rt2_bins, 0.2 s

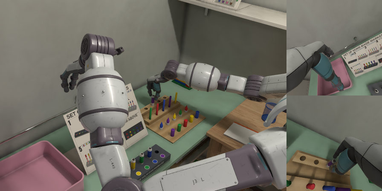R 892 -330 99, -1 -1 -100, 97 -26 -1, 18, tips 22 31 153, 23 83 155, 9 55 93. L 752 316 465, 0 0 -100, -100 0 0, 119, tips 22 14 152, 30 -130 154, 6 -130 154. Base. Camera 22 889 1050, 52 -67 -54, -77 -64 6

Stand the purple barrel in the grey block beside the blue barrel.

0 128 128 119 128 128 128 231 128 130 128 128 125 128 128 128 128 128 128 128 128 128 128 0 128 128 128 128 128 128 128 128 128 128 128 128
